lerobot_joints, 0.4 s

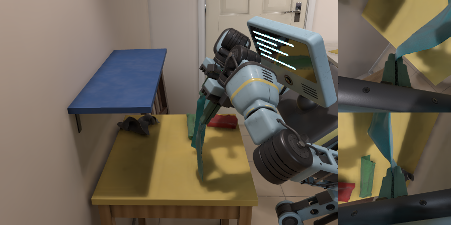R joints 156 23 -68 100 -91 110 138, 526 -82 258, 49 1 -87, 77 47 44, 2. L joints 159 30 -72 103 93 -107 6, 528 122 257, 50 0 -87, -80 -39 -46, 2. Torso joints 176. Base. Camera 563 1013 715, 7 -90 -44, -100 -6 -5
{"right_j1.pos": 155.8, "right_j2.pos": 22.9, "right_j3.pos": -67.5, "right_j4.pos": 99.8, "right_j5.pos": -90.5, "right_j6.pos": 110.4, "right_j7.pos": 138.1, "right_grip.pos": 2, "left_j1.pos": 159.3, "left_j2.pos": 30.0, "left_j3.pos": -72.2, "left_j4.pos": 102.9, "left_j5.pos": 92.7, "left_j6.pos": -107.2, "left_j7.pos": 6.2, "left_grip.pos": 2, "t1.pos": 175.5, "forward.pos": 0.0, "left.pos": 0.0, "turn_left.pos": 0.0}

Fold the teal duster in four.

{"right_j1.pos": 150.8, "right_j2.pos": 23.5, "right_j3.pos": -69.9, "right_j4.pos": 102.3, "right_j5.pos": -92.7, "right_j6.pos": 107.6, "right_j7.pos": 140.7, "right_grip.pos": 3, "left_j1.pos": 154.5, "left_j2.pos": 32.0, "left_j3.pos": -74.5, "left_j4.pos": 106.1, "left_j5.pos": 90.8, "left_j6.pos": -104.2, "left_j7.pos": 5.6, "left_grip.pos": 3, "t1.pos": 177.0, "forward.pos": 0.0, "left.pos": 0.2, "turn_left.pos": 0.0}
